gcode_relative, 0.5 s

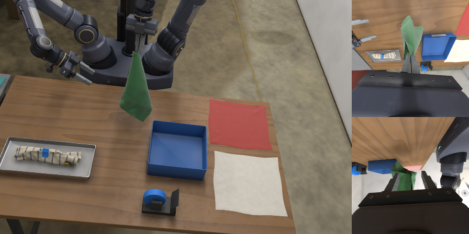R 356 -131 179, 0 82 -57, -100 0 0, 60. L 388 69 376, 25 -4 -97, 17 99 0, 3. Base. Camera 1541 139 1248, -68 7 -73, -3 99 12

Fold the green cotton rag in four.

T2 G91 G1 X0.0 Y0.0 Z0.0 A0.0 B0.0 C0.0 S0.0
